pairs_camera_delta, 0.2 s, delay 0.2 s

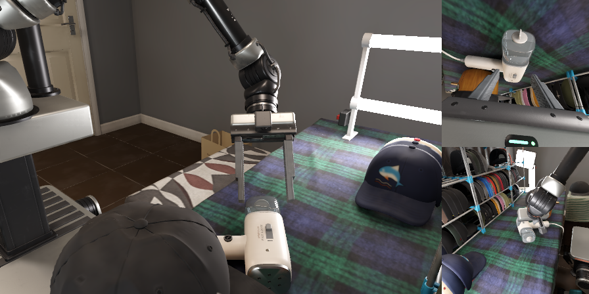R 85 92 597, 0 93 -37, 100 -3 -8, 80. Camera 417, 2 -92 -40

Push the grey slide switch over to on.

position x=-1 y=+22 z=-25 rotation rx=-0.1 ry=+0.0 rz=+0.0 grip=-80
